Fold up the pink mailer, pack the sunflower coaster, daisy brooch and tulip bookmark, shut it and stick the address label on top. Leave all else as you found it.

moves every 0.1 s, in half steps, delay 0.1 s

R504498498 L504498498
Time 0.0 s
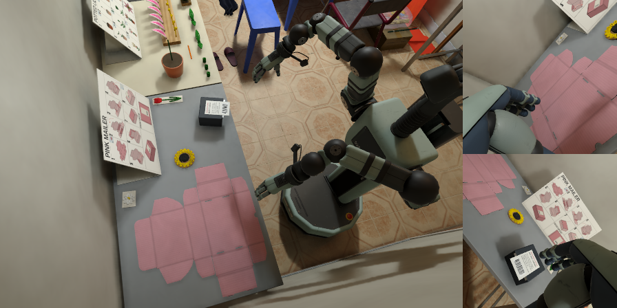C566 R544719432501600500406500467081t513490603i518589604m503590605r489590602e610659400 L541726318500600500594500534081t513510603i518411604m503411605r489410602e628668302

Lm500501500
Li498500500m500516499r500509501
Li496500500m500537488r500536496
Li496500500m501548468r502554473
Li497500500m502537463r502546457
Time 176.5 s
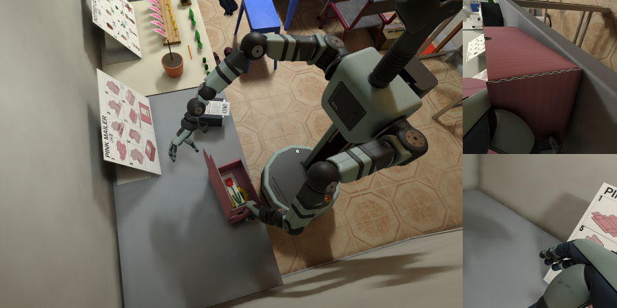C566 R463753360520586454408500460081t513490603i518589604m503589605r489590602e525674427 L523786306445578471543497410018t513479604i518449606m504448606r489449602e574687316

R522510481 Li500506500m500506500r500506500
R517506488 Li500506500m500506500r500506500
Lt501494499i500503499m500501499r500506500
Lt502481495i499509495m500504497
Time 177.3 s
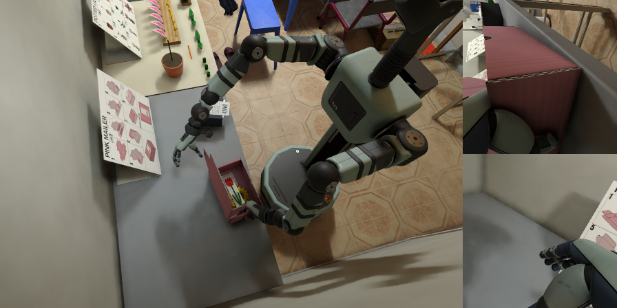C566 R467755356521585452408500460081t513490603i518589604m503589605r489590602e526674426 L523786306445578471543497410004t513474603i518458604m502457604r489457603e574687316

R523500507t500510501i500495501m500495500r500495500
R539500513499500498500
R549502517497500499500t500506500i500495500m500495500r500496500 Lm501511494
R554504518495500498500t500506500i500495500m500495500r500496500
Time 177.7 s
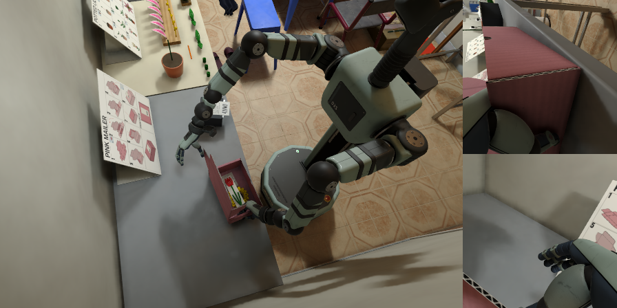C566 R471754358521585451408500460074t513498604i518585605m503585605r489585602e526671428 L523786306445578471543497410004t513474603i517458604m504458604r490457603e573687316

R555506510491500495500t500506500i500495500m500495500r500496500e500490535
R555506502489500494500t500507500i500494500m500495500r500496500
R553508492489500494500t501507500i500495500m500495500r500496500
R548508481489500494500t502506500i500494500m500495500r500496500
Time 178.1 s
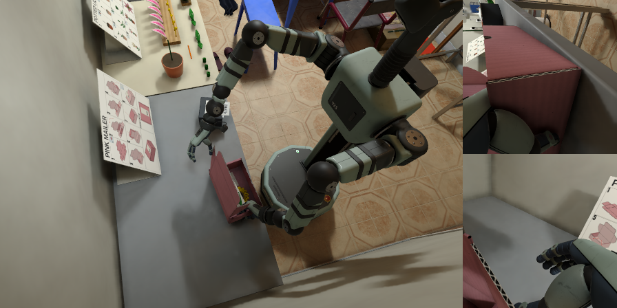C566 R482755361523581446408500461058t511509604i518579605m504580605r489581602e526667436 L523786307445578471543497410004t513474603i517458604m503457604r490457603e574687316

R543510470489498494500t502504500i500494500m500495500r500496500
R535510460487498495500t502502500i500494500m500495500r500496500
R526510455487500495500t502502501i500495500m500495500r500496500
R516508458489500496500i500495500m500495500r500496500
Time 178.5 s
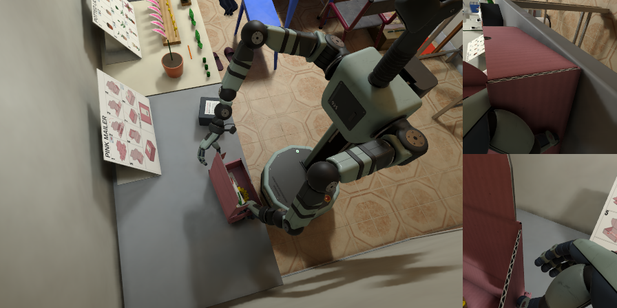C566 R491756357526576440408500460045t511516604i518572605m504574605r489577602e526670436 L523786306445578471543497410004t513474603i517458604m503458604r490457603e574687316

R508504464494500496500t502501501i500495500m500495500r500495500
R503504472t502502500i500495500m500495500r500495500
R500502476t501503500i500495500m500495500r500495500
R500502480498500501500t501503500i500495500m500495500r500495500
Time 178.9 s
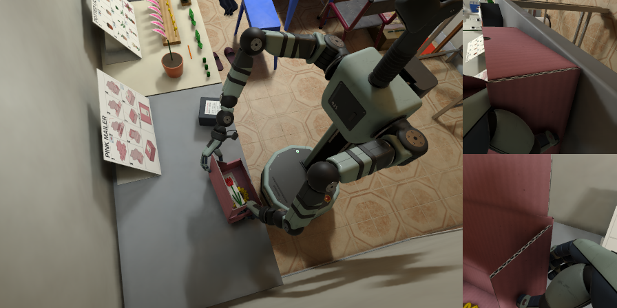C566 R494757349528571436408500460037t511518605i517565605m504568605r489571602e525673432 L523786306445578471543497410004t513474603i517458604m503458604r490457603e574687316

R499504483t501498500i500495500m500495500r500495500
R497504484i500495500m500495500r500495500
R497502484i500495500m500495500r500495500
R496502486i500495500m500495500r500495500
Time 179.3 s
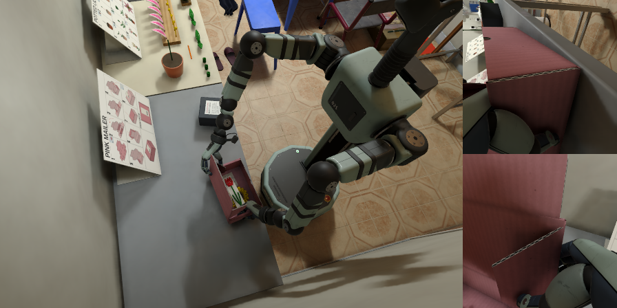C566 R493758346528571435408500460031t511517604i517560605m504562605r489565602e525675430 L523786306445578471543497410004t513474603i517458604m503458604r490457603e574687316

R498502490i500495500m500495500r500494500
R499502492i500495500m500495500r500494500
R498502490i501500500m500495500r500494500
R496502491i500501500m500495500r500494500
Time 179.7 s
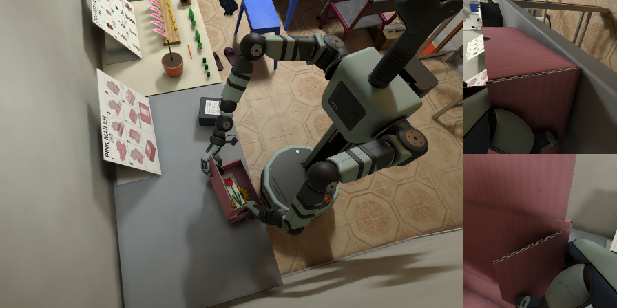C566 R493758344528570435408500460028t511516604i517556605m504557605r489559602e525675429 L523786306445578471543497410004t513474603i517458604m503458604r490457603e574687316

R497502493m500494500r500494500
R497502493t502510499i500494499m500498499r500493500
Rt503528492i499484495m500495497
Rt505541482i499476490m500491495
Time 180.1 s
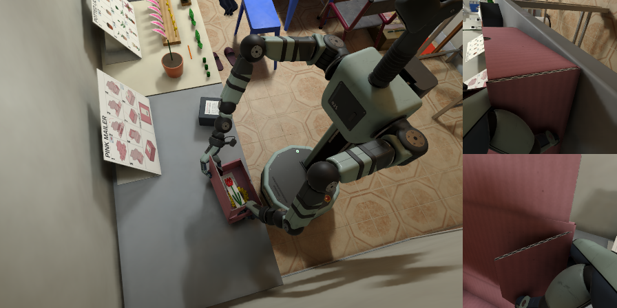C566 R492758343528571435408500460025t512516604i518555605m504551606r489551603e525676428 L523786306445578471543497410004t513474603i517458604m503458604r490458603e574687316

R500500496m500490495r501491496
Rt502519492i499482492m500491497r501493497
Rt501514494i499483493r501495498
Rt502519492i499482492m501491497
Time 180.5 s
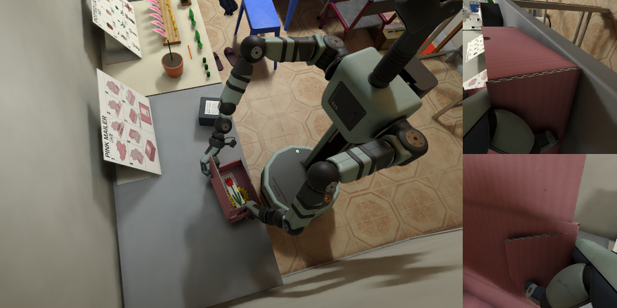C566 R492758342528571435408500460003t513533601i518547604m503548603r489548602e525676427 L523786306445578471543497410004t513474603i517458604m503458604r490457603e574687316

Rt502520491i498484492m501493497
Rt502523490i498482492m501491497
Rt503527486i499480490m500489495
Rt502525488i499481491m500490496
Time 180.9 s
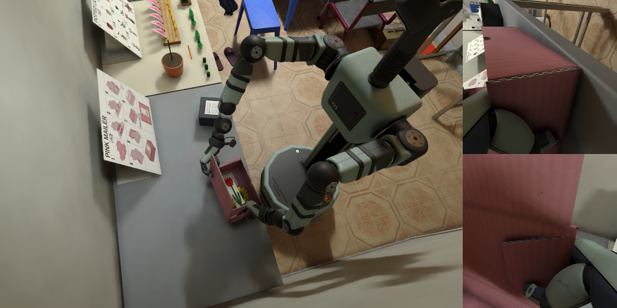C566 R492758342528570435408500460003t513530602i518545604m504546604r490547602e525676427 L523786306445578471543497410004t513474603i517458604m503458604r490457603e574687316

Rt503529485i498480489m500489495
Rt504533481i498478487m502488493r500496498
Rt502518493i500488495m501494497r500498499 Lt502478491i499512494m501506497r500504498
R502500499t501500500i501500500m501500500r500501500 L505518496t501500500i500501500m500501500r500501500
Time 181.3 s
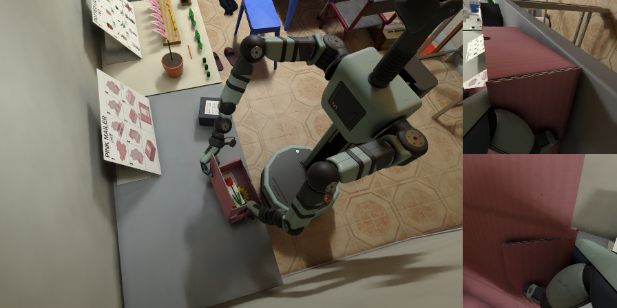C566 R491758342528570435408500460002t512530603i517544604m501545605r490546602e525676427 L523786306445578471543497410004t513474603i517458604m503458604r490457603e574687316

R502496505t501500500i500501500m501501500 L505516496t500501500i500499500m500499500r500499500
R502492514t500500499i499501500m500501500r500501500 L505514496
R499488527t500500499i499501499m501501499r500501500 L505512496t500500499i499499499m500499499r500499499
R495486537t500500499m501501499r500502500 L505508496m500499500r500499499
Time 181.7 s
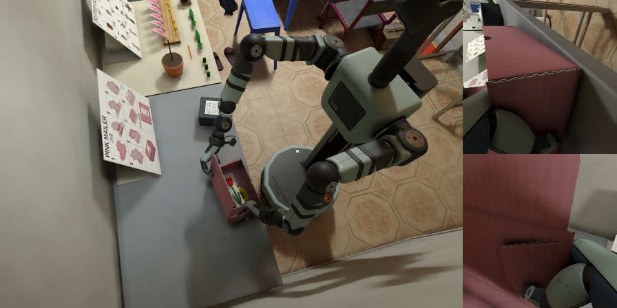C566 R492757344528570435408500460007t512527603i518546605m502547605r490547602e525675429 L523786306444578471543497410008t513476604i518456605m503456605r489456603e574687316

R492484545503498501500t500497500i499504499m500505499r500506500 L505504496t500504500i500495500m500495500r500495500
R488484551505498502500t501492501i499511500m500512500r500510500 L505500496t500507501i500488500m500487500r500492499
R488470556511500504500t501486501i499517500m501516500r500510500 L503490497t500508501i500485500m500485499r501489499
R488448562516502506500t501486501i500516500m501514500r500511500 L503478497t500507501i500491500m500491500r501491499
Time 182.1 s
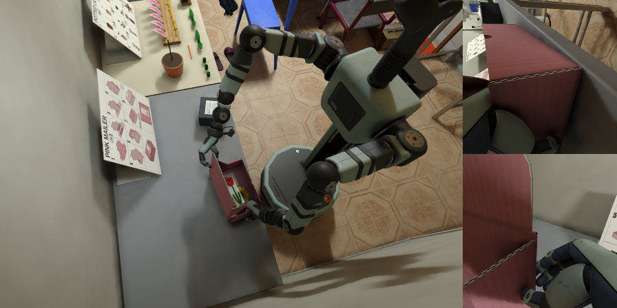C566 R489754353528572436409500459016t512524603i517551604m502552604r490553602e525671436 L523786306444577470543497410016t513479603i517451605m503451605r489451603e573686316

R489438549516500506500t500488501i500513501m501511501r500512500 L516460502506498499500i500497501r500494500
R482446523511500506500t500489501i501510501m500510501r500513500 L540440511516492491500t500499501m500501501
R476454504509500505500t500489500i500510500m500511500r500514500 L549432511524488485500t500496500
R474456496511500504500t500489500i500510500m500511500r500513500 L540436506528484485500t500494500
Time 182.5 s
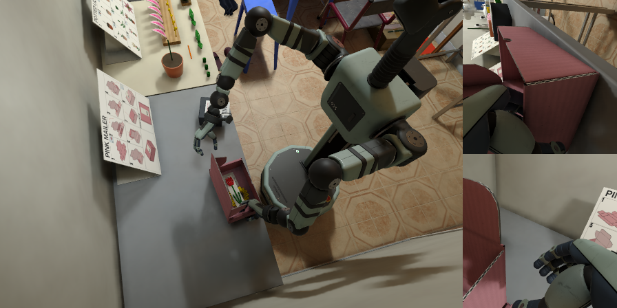C566 R486744363524579444408500460049t512508605i517569605m503569605r490567602e529659441 L527778307447580473546500411031t513485605i517442605m503441605r490442602e574679316

R474456492509498505500t500488500i500511500m500511500r500512500 L529448500529482487500
R479456487508498507500t500488499i500510500m500511500r500512500 L519460494528480490500
R484454483509496509500i500510499m500511500r500508500 L514470492529480491500
R487452482509496509500r500507500 L510478489529480491500
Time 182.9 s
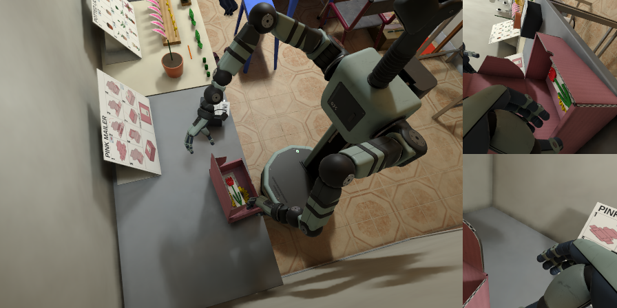C566 R480735361522583449409499459076t512494604i518583605m503582606r490583602e532653438 L533767308457589484558513419025t513480605i517443606m503442605r489442602e577668314

R488454479507496510500 L508482488529478491500
R488454479507496510500 L507486486529478491500
R490454478507494510500 L504488485528478494500
R492454477507494510500 L504492485528478494500
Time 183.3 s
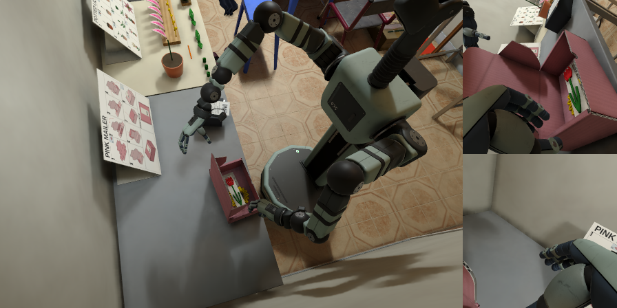C566 R477726358518587454410495456081t512490603i518589604m503589605r489590602e535649434 L535763306464593496569524432025t513479605i517443606m503442605r489442602e581666308

R493458475507496510500 L504492485528478494500
R498462470507496510500 L502492486528478494500
R505470463504496509500 L501494487527476492500
R512480458503496507500 L499496487527476492500
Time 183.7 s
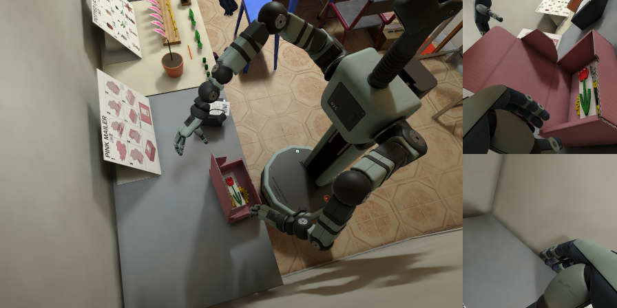C566 R474717352512591460413491452081t512490603i518589604m503590605r489590602e538645428 L535761303468594512582534453025t513479605i517443606m503442605r489442602e585668301

R515490456504496505500 L497496488527476492500
R518496452503496503500 L496498491527476492500
R521498453503498503500 L494500492525476491500
R520500456503498503500 L490500493525474491500
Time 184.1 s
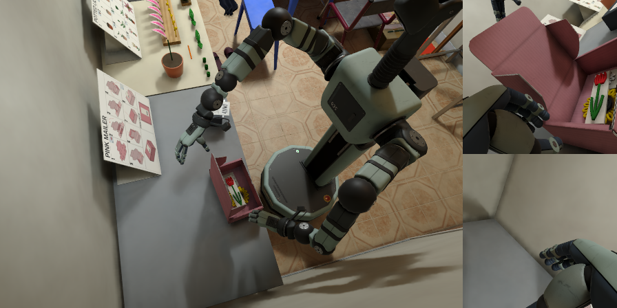C566 R477714342510592462415489449081t512490603i518589604m503590605r489590602e540645421 L535761301470592526590536476025t513479605i517443606m503442605r489442602e587669297

R519498454502498504500 L489500494525474491500
R521498453502498504500 L485500496522474490500e498506501
R522498455503498503500 L483502497522474490500e494508505
R520498456503496503500 L480504500522472490500e494506505
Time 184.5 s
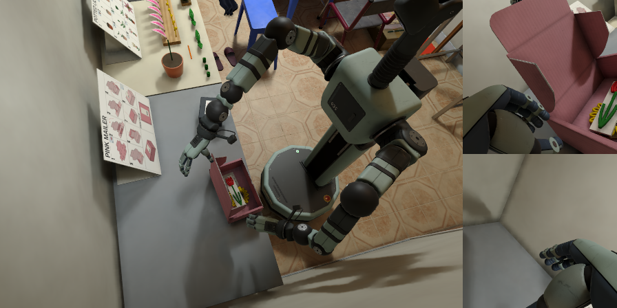C566 R480714333509593464415488448081t512490603i518589604m503590605r490590602e542646413 L532761299470589535594533497025t513479605i517443606m503442605r489442602e588669296

R520498456 L478506501521472488500
R522500455503498503500 L477506502521472488500
R520498456503498503500 L477506502521472488500
R520498456502498504500 L477506502521472488500
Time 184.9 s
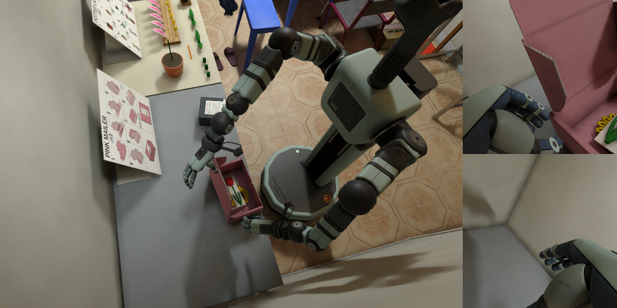C566 R485714321508594467417488446081t512490603i518589604m503590605r490590602e545648405 L527763299469584544594522525025t513479605i517443606m503442605r489442602e587670297

R520498456502496504500 L477506502521472488500
R520498456503496503500 L477506502521472488500
R519498459 L481506502517476490500
R518498466501498502500 L484504503514480492500
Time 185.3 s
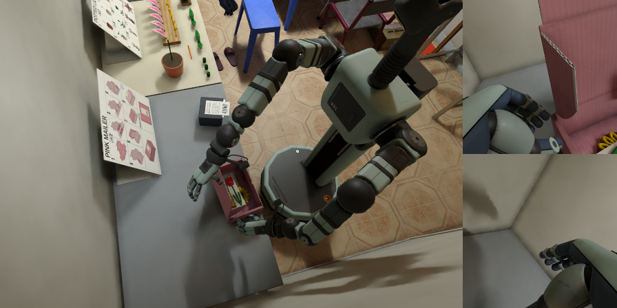C566 R489714311507595470419488443081t512490603i518589604m503590605r490590602e548652397 L522764299466579551588508546025t513479605i517443606m503442605r489442602e587669298

R511498480 L490502502510486493500
R506498495501500502500
R502498504
hold
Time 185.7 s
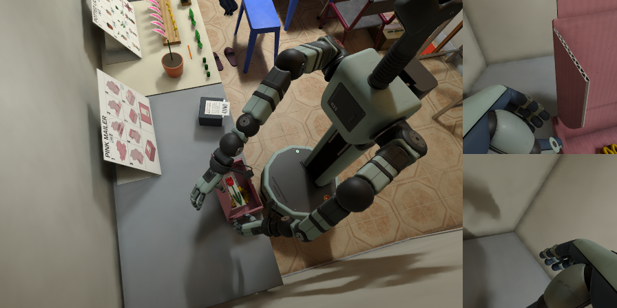C566 R491714306506595471419487443081t512490603i518589604m503590605r490590602e550655393 L519765299464576554583500556025t513479605i517443606m503442605r489442602e586669299

hold
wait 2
R503498507
R504498509
hold
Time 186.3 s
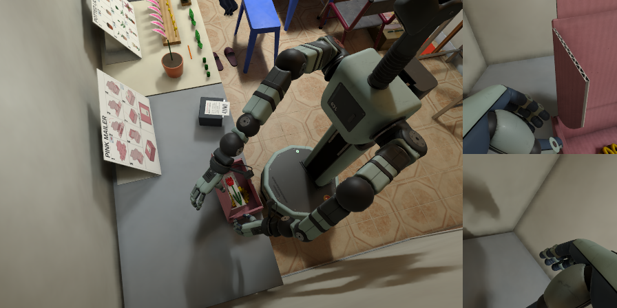C566 R491714306506595471419487443081t512490603i518589604m503590605r490590602e550655393 L519765299464577554583500555025t513479605i517443606m503442605r489442602e586669299

hold
R500500504 L500500504
R498510505 L496506515500504500500
R497518508500502500500 L494512525500506500500
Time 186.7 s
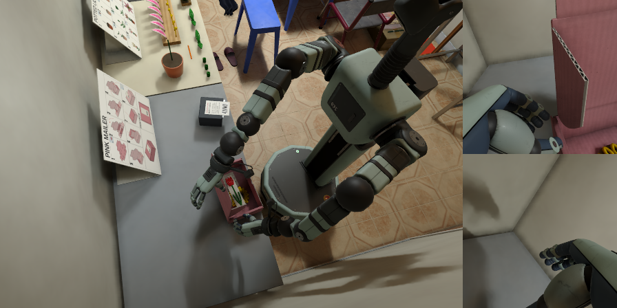C566 R491714307506595471419487443081t512490603i518589604m503590605r490590602e550654393 L519766299464577554583500555025t513479605i517443606m503442605r489442602e586669299

R497522508500504500500 L495514522
R497520508 L499514512
R498520505500502500500 L502516504
R504520509500502500500 L503518501
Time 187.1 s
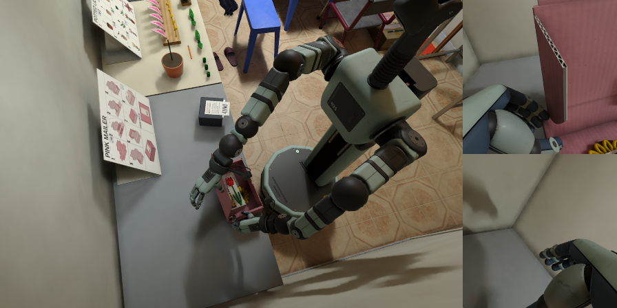C566 R490719307505595471418487444081t512490603i518589604m503590605r490590602e549656393 L518769302466577555585500553025t513479605i517443606m503442605r489442602e584672300

R539518520500502500500 L503518501
R576514532 L503516503
R592518540 L504514505t498499500
R592530540
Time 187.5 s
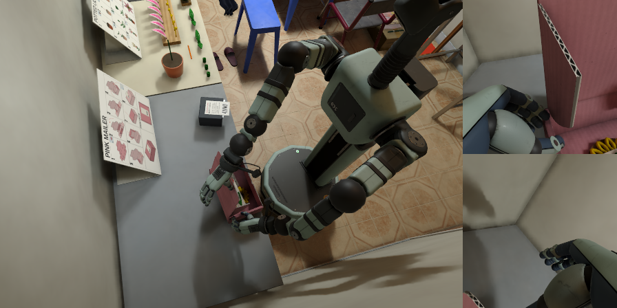C566 R500723312505595471417487445081t512491604i518589604m503590605r490590602e551650395 L518771302465576555585501553025t515479605i518443606m503443605r489442602e584675299

R587542538500500500500t500498499 Lt496500500
R584552535499500503500t500497499 Lt495500500
R578560533e499502498 Lm501500501
R575568530498500505500t500496499e483520497 Lt494499500
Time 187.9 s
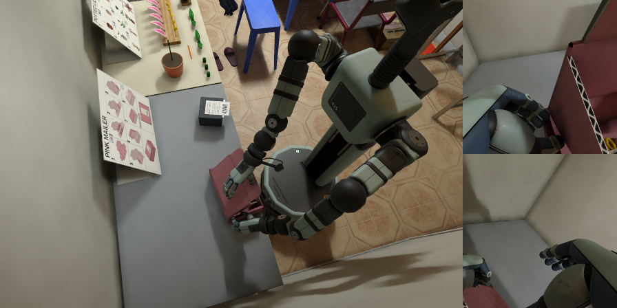C566 R516730319503595470417486445081t513491604i518589604m503590605r490590602e556643397 L518771302465576555585501553025t515479605i518443606m503442605r489442602e584676299

R568576529497500508500e473538488 Li500500499
R560582526496500511500e469556479 Lt493499499m501499500
R552588523494500516500t500497499e462578473 Lt492499499
R544592520493500518500e458600470 Lm500499500
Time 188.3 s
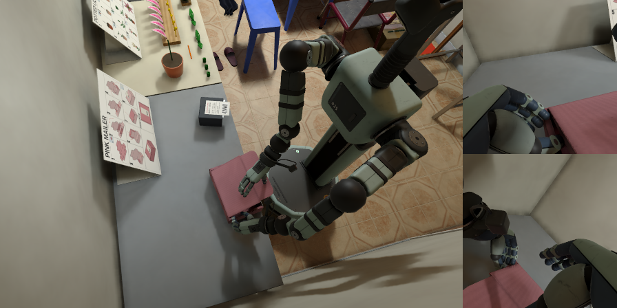C566 R532748325497594467419478446081t513489603i518589604m503590605r490590602e552649395 L518771302465576555584501553025t516479605i518442605m504442605r489442602e584676299

R533580516493500518500e462604478 Lt491499499
R522566510494500516500e467600486 L502510505499502498500t490499499
R511552506492500517500t500499499e477586493 L502510505t493498499i500499500
R504542505493500518500e485576496 Lt497492498i500502500m500502500
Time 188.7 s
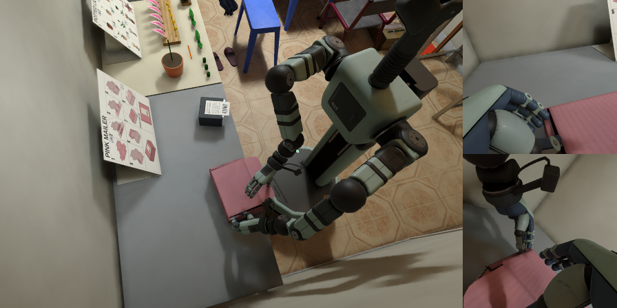C566 R538763327485591462422466447081t513489603i518589604m503590605r490590602e544670391 L518771302465576555585500553025t515479604i518442605m503442605r489442602e584676299

R502538504492500521500e488576497 Lt499484496i499507499m500504499
R499536503492500521500t499499500e491570500 Lt500477492i499511497m500507498
R489532500495502513500t499500500e503542492
R481528497497502508500t499501500 Lt499481494i499508498m501505499
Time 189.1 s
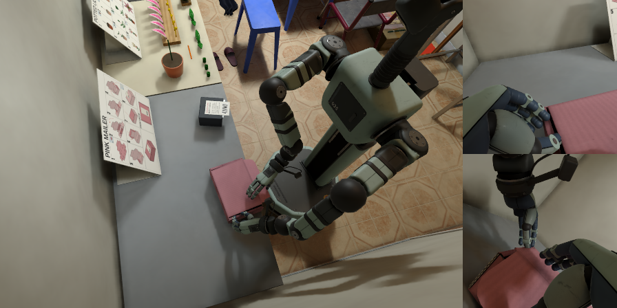C566 R539771328473586457428453449081t514488602i518589604m503590605r490590602e541685390 L518772302466576555585500553018t516475604i518447604m503444604r489442602e584676299

R482518495497500508500t498503501 Lt497493498i500501500m501502500
R486512498498500510500t498506501e507512492 Lt497499500i500498501m501501500
R486508498497500508500t498507502m500497501e500510500 Lt496503501i500497502m501500501
R486504498498502505500t498509502e498508501 Lt496505501i500496502
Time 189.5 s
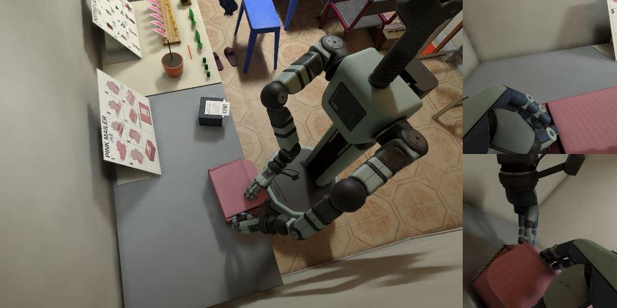C566 R537773327468584455431447450081t513486602i518590604m503592605r490591602e543689388 L518772302465576554585501553008t517468602i518450603m503444604r489442602e584676299

R499496503502502499500t498509503e494504511 Lt496506501i500495502
R512488508505500491500t498510503m500497501e483494521 Lt495507502i500494502m500499501
R512472508507500482500t499510503m500496501e479472527 Lt495508502
R504458505508500474500t500510502m500496500 Lt495508502
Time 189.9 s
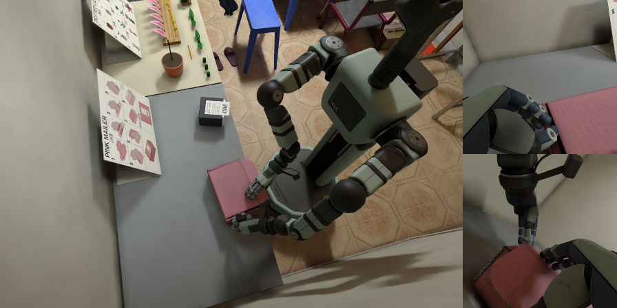C566 R538772327469584456431448450081t512490603i518590604m503592605r490591602e540691391 L517772302465576554585501553009t518468602i518450603m503445604r489442602e584676299

R496448502509500472500 Li500493502
R493442499511500471500t500506501m500501500e487428530 Lt496507501
R487434495512502473500t500502500e491426535 Lt496505501m501499500
R482424493512502473500t501500500
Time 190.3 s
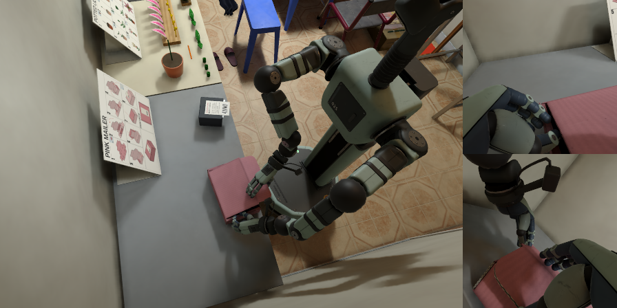C566 R539761328488592463421469447079t512497605i518589604m503589605r490590602e536679397 L518772302465576555585501553015t517473603i518449604m503444605r489442602e584676299

R477418493511500475500t501498499 Lt496504501
R480418496506500480500t501493499
R501432502502500490500t500492499
R519454509500500500500
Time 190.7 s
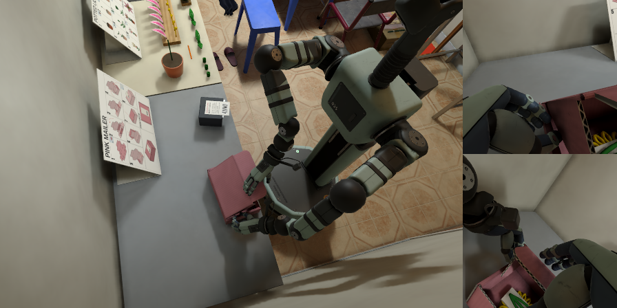C566 R535745326503595469417485446081t513494604i518589604m503590606r490590602e535665406 L518772302465576555585501553016t517474604i518449604m503443605r489442602e584676299

R519478509
hold
hold
R499500503
hold
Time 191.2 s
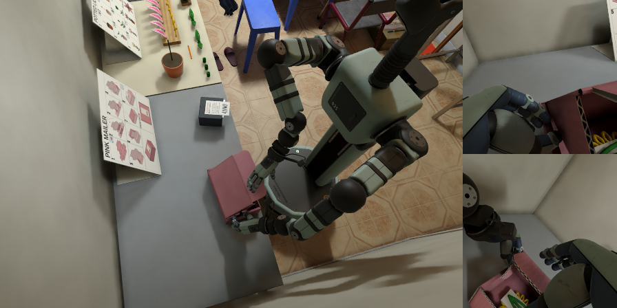C566 R538741327502595469418484445081t512489603i518589604m503590606r490590602e537660407 L518772302465576555585500553016t517474604i518448604m503443605r489442602e584676299

hold
hold
R500500500
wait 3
R485500496502500495500 L502510504
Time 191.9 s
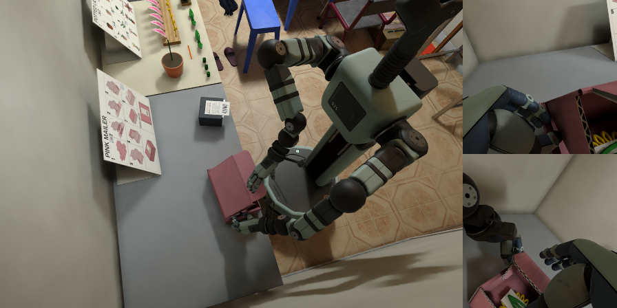C566 R538741327502595469418484445081t512489603i518589604m503590606r490590602e537660407 L518772302465576555585500553016t517474604i518448604m503443605r489442602e584676299

R470500487504502489500 L502514504
R462500484503502488500
R465502485503502488500
R471504489
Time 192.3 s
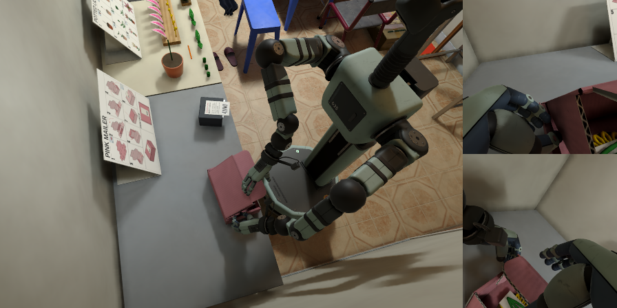C566 R533741324508596472416491446081t512489603i518589604m503590606r490590602e535661408 L518772302465576555585501553016t517475604i518449604m503443605r489442602e584676299

R480506494501500497500
R483508497
R483510497
R483512497
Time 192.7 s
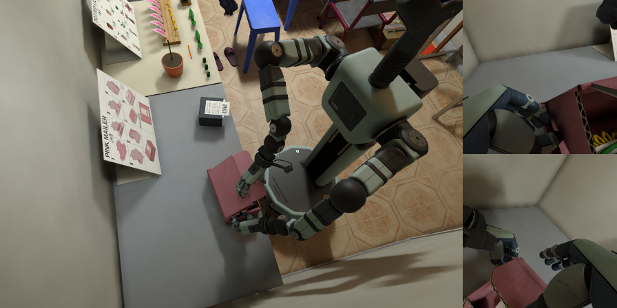C566 R529742323511596473416494446081t513488603i518589604m503590606r490590602e535663408 L518772302465576555585501553016t517475604i518449604m503443605r489442602e584676299

R485516496499500503500t499503501
R493530499496500511500t498505502
R499542503492500521500t498507502e496532486
R502542504491500524500t498509503
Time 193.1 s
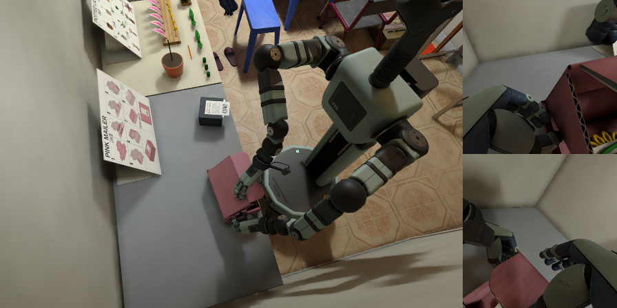C566 R527747322506596471416489446081t514484601i518589604m503590606r490590602e534666407 L518772302465576555585501553016t517474604i518449604m503443605r489442602e584676299

R499536503491500524500t498511504
R497532499491500524500t498511504
R496534500490500522500t498510503
R490542498492500521500t498509503
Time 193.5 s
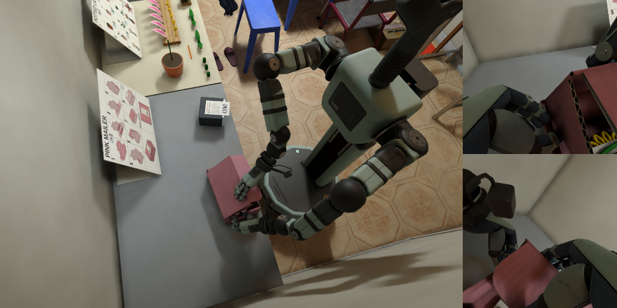C566 R527754322490593465420472447081t513488603i518589604m503590606r490590602e534671403 L518772302465576555585501553016t517475604i518449604m503443605r489442602e584676299

R482552495493500518500
R474548492
R472538491500500500500
R482522495t500503501
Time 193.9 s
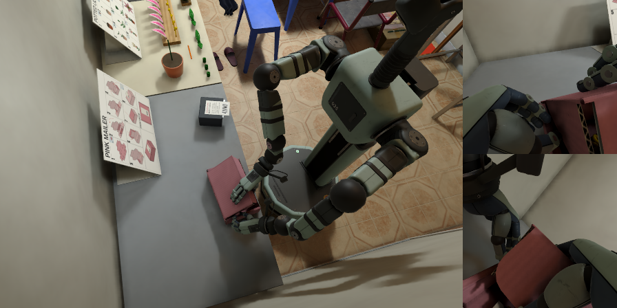C566 R523762321481590462423462449081t512493604i518590604m503590605r490590602e535678399 L518772302465576555585501553016t517475604i518449604m503443605r489442602e584676299

R493508499499500498500t500502500
Rt500501500
Rt500501500
Rt499500500
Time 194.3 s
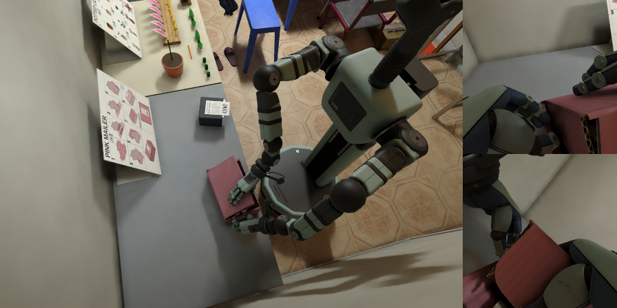C566 R521765320483591462422464449081t512492604i518589604m503590606r490590602e535680399 L518772302465576555585501553016t517475604i518449604m503443605r489442602e584676299

Rt499500500
R499500503501500497500t500504501i500498501m500498500r500498500
R497502508503498492500t500504501i500495501m500494500r500494500
R495502513504498489500i500491501m500491500r500491500
R495504522t499513503i500495502m500497501r500496500
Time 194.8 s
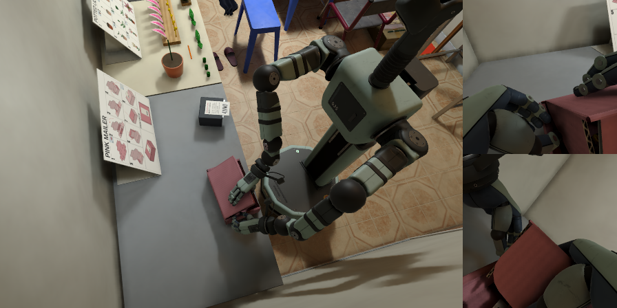C566 R521765320485592463422466448081t513491604i518588604m503589605r490588602e535679399 L518772302465576555585501553016t517475604i518449604m503443605r489442602e584676299

R497504528502500499500t499534502i499486503m500494501r500497501
R498504529500500500500t500551496i499477503m500489501r500496501
R494506531501500497500t499550493i498472503m500483500r500491501
R496508535i498471503m499482500r500490502
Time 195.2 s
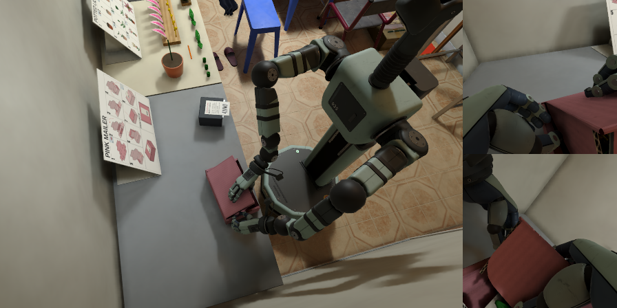C566 R521765324487592463421467448076t515499606i519587605m504589605r490587602e534677402 L517772302465576555585501553017t518475604i518448604m504443605r489442602e584676299

R497512537505500496500r500489502
R497512538506500493500t498544492
R497514538509502490500t501546491i497473503m499484501r499492501
R500516530509500485500 Lt492501500i499498500
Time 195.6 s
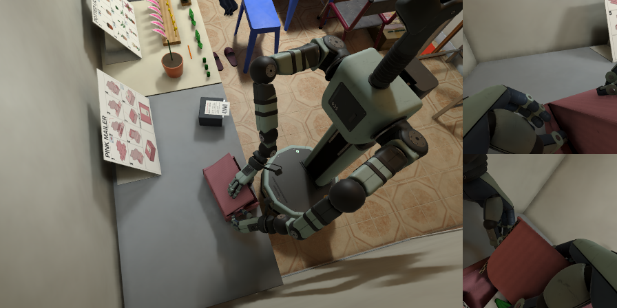C566 R520764329487592462422467447074t514501606i520586605m504588605r491587602e532675405 L518772303465576555585500553022t520478604i518445605m504443605r489442602e584677299

R502518525510500483500
Li500499500
R507520515t506546491r499490502 Lt500501500
Rt504545491
